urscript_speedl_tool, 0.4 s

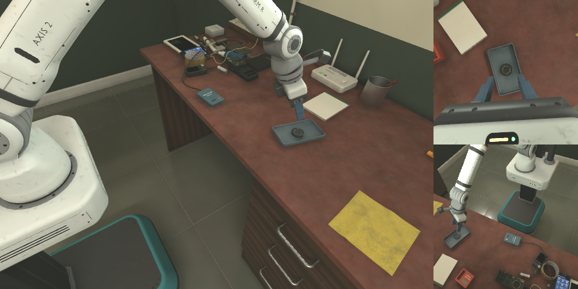R 239 446 574, 39 92 5, 11 1 -99, 49. Camera 551, 0 72 69, 100 -1 0

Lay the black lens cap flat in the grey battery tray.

speedl(in_tool([0.000, 0.000, -0.023, 0.00, 0.00, 0.00]), a=5)
rq_move(142)
